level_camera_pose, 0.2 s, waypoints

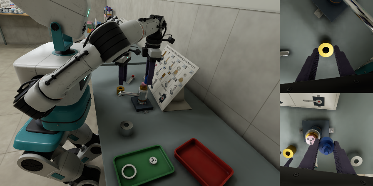R 75 341 669, 0 100 1, 16 1 -99, 37. L -63 430 802, 0 100 0, -29 0 -96, 40. Base. Camera 530, 5 53 85, 100 -9 0
R519585417500600501516501401037 L484608451500600500471500404040 B500500500

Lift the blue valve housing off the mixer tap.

R523593404500600500504500400027 L494597444500600500486500401037
